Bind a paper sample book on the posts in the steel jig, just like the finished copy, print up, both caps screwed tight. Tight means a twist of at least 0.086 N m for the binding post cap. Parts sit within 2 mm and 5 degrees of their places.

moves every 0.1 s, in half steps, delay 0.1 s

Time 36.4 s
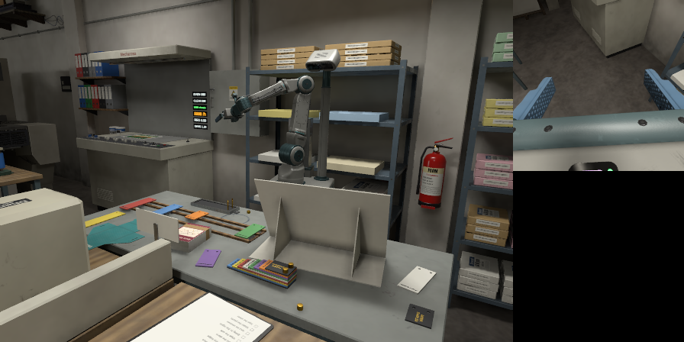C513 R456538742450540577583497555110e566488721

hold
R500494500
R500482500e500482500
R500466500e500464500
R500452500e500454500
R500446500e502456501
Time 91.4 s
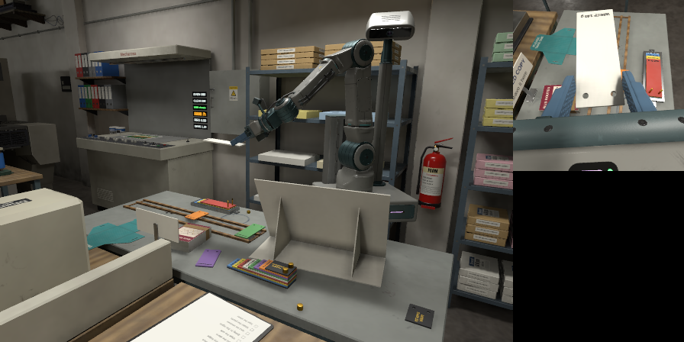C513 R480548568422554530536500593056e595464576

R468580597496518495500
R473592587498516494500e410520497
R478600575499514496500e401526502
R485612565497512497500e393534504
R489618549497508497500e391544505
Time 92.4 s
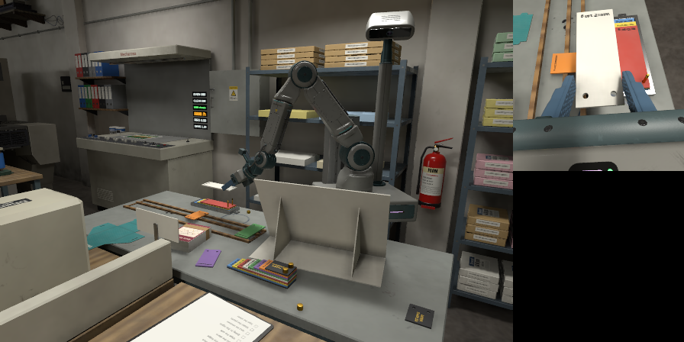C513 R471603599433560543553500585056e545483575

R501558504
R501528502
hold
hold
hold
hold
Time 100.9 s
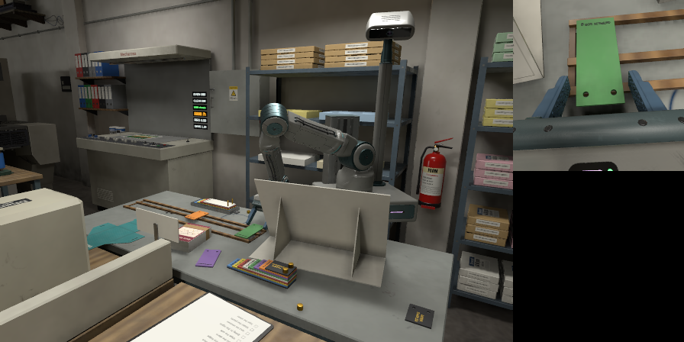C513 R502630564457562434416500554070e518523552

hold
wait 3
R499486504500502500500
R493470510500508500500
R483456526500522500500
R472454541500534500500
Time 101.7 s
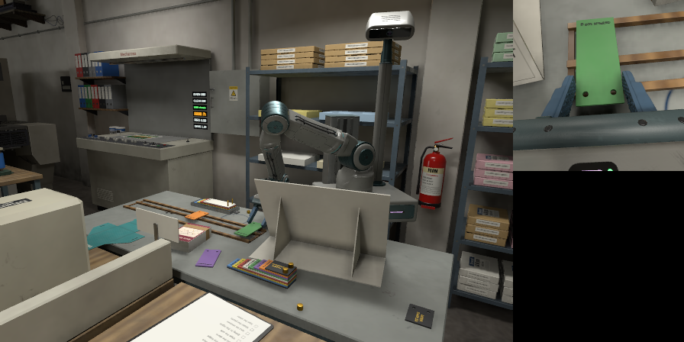C513 R501628565456562435417500556056e519520552

R464460556498544501500
R459472566498552501500
R458482571500556500500
R458486571500556500500
R458486571500556500500
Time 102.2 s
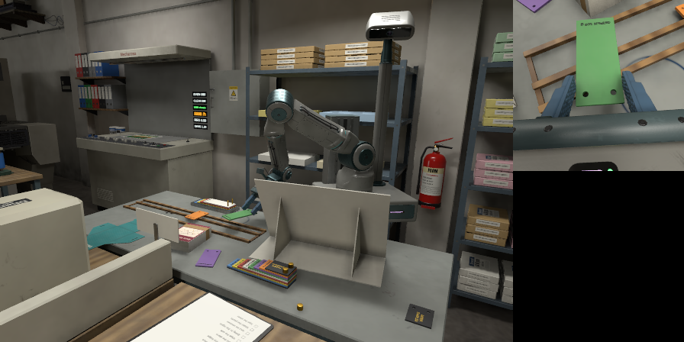C513 R492619579434561456445500583056e523510556

R461486572500556500500
R461486572502556499500
R462488571502556499500
R462488569500556500500
R464490571501556502500
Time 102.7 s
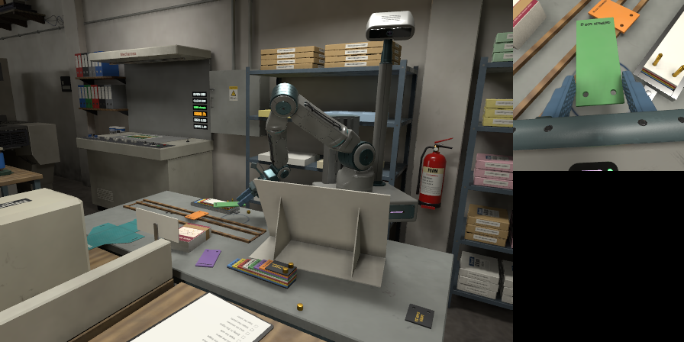C513 R481616598422562493491500600056e527505554

R465492573502556499500e510494483
R466494570502554499500e505500482
R469500565500552500500e498512480
R474510560500548500500e491526476
R479516544502536499500e488530479
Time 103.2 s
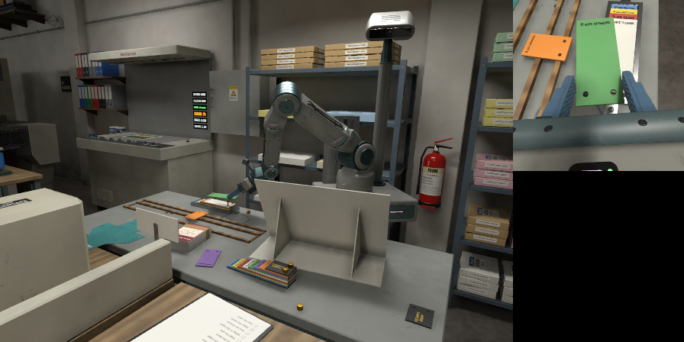C513 R472614616427562529538501592056e528505551

R487516527502522499500
R493510512502510499500
hold
hold
hold
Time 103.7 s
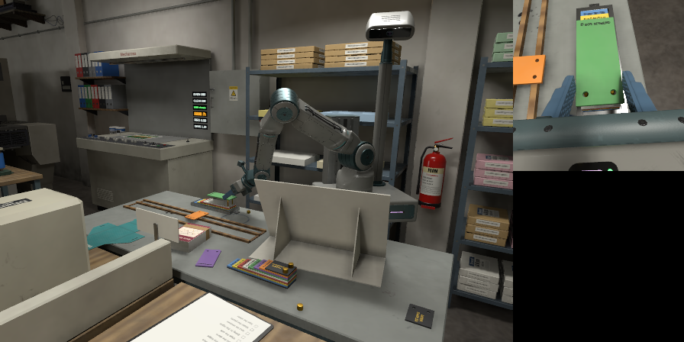C513 R469617622434562543555500584056e526510548

R498502501
R496504501
R496510501
R496516501
R498526501
R500534500
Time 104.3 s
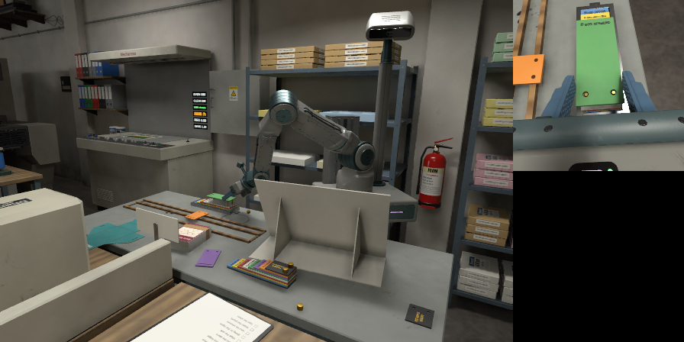C513 R468619622434562543554500584056e525512548

R502530499
R500530500498500499511
R500508500498500501500
hold
R500500500
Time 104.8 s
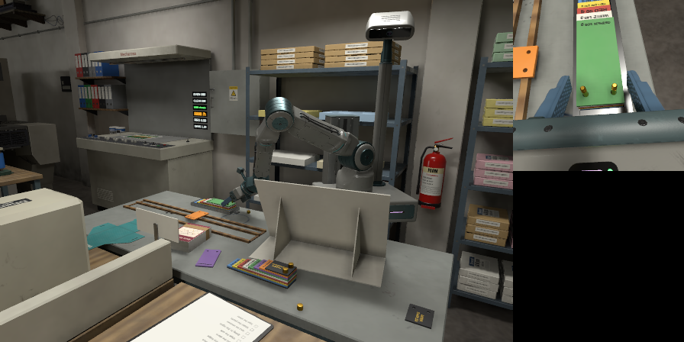C513 R468625623434562543554500584068e522518547

hold
hold
hold
R499484496500498500500
R499466490500494500500
R497446468499484498500
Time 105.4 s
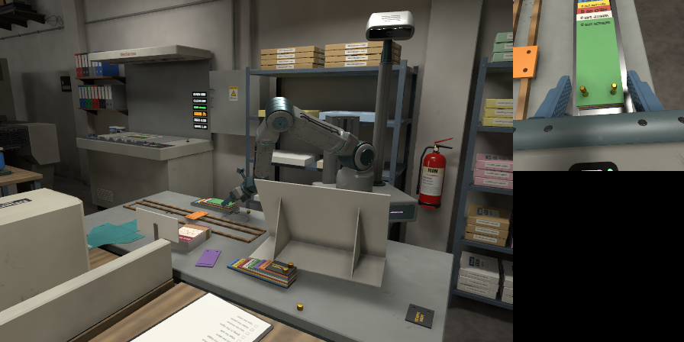C513 R468624622434562542554500584068e522517547

R495436445499472496500e546420514
R489442420499458496500e550418521
R488456401498448494503e546430522
R487470389498442492500
R488478387498442492504
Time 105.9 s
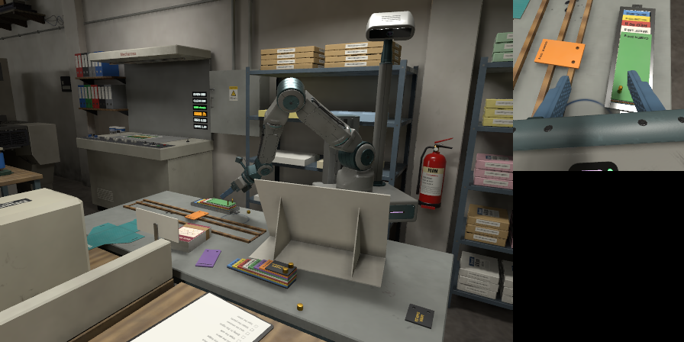C513 R467611607427564522528500596071e533500550

R490484388498442494500
R490490388500442494504
R492494388500442494500
R494500387500440492503e507488517
R495504389502440493500e500496513
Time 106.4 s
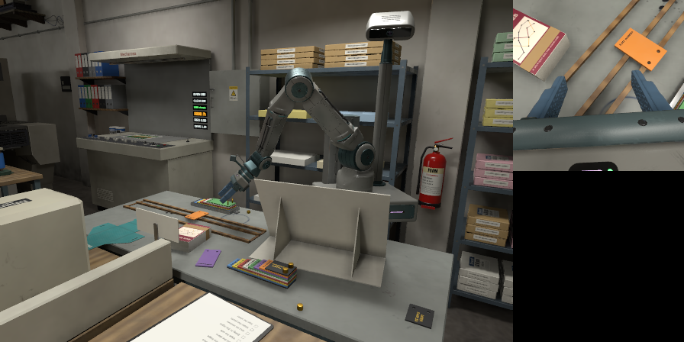C513 R465607578429569484478499598079e539492553

R494510393502442493500
R495516391502442493500
R498520392504442493500
R498524394505442494500
R498528394505444496500
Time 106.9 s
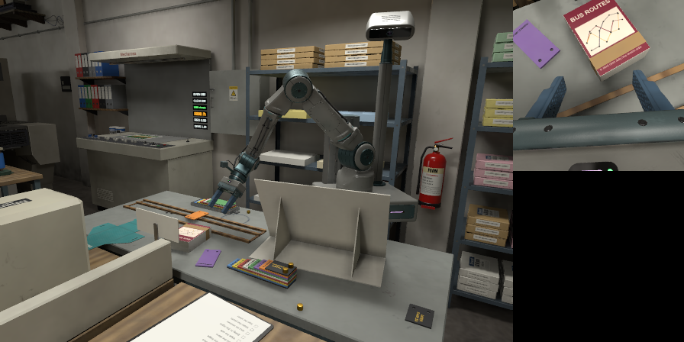C513 R464610550450574454432500574082e537494553

R499536396505444496500
R499542396505444496500
R499548404505446496500
R498552415506452498500
R499546438504464499500
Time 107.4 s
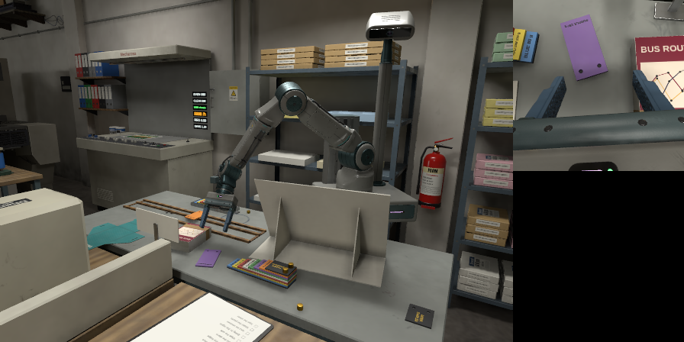C513 R464619523480578440405500532082e531506544

R501534460502478499500
R501516483
R501504496
hold
hold
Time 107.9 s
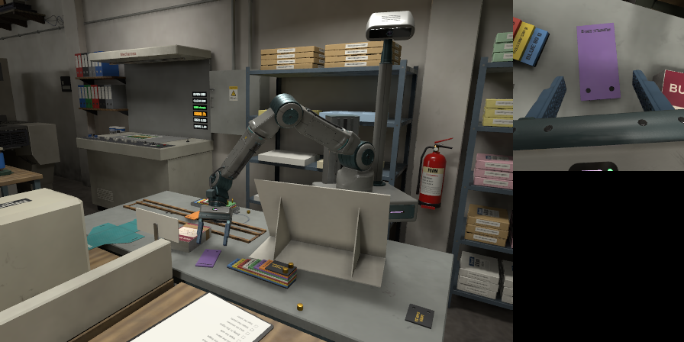C513 R464627514492579439401500514082e527514540

hold
R499510496500498500496
R500520494500498500490
R499530490500500500500
R499530490
R500524492
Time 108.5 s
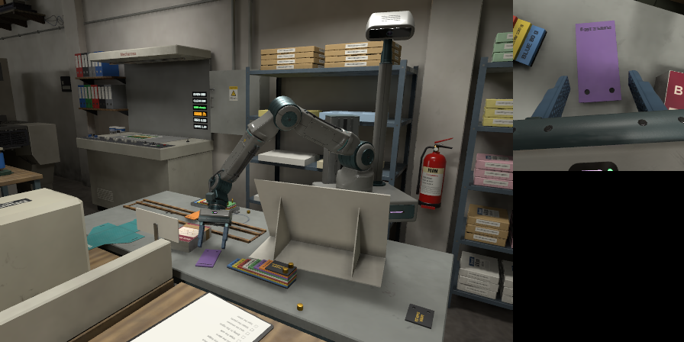C513 R464630513492579439401500513072e526517540

R499514496
hold
R501502502500500500497
R500500500500500500473
hold
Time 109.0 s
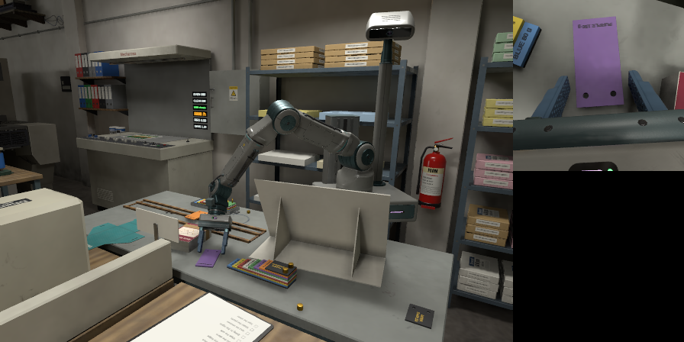C513 R464634512492579439401500514069e525520539

hold
hold
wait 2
R502486506500502500500
R503468516500508500500
R500446537500520500500
